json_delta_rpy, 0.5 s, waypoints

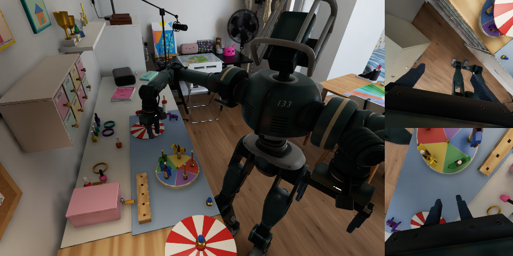R 371 -390 157, 0 0 -100, 97 25 0, 35. L 344 303 268, 0 0 -100, 0 -100 0, 110. Base. Camera 795 296 744, -57 -58 -58, -71 70 -1

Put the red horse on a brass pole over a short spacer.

{"right": {"position": {"x": -74.8, "y": -183.4, "z": -20.0}, "rotation": {"roll": 0.1, "pitch": 0.5, "yaw": 15.5}}, "left": {"position": {"x": 0.3, "y": 0.1, "z": -0.1}}}
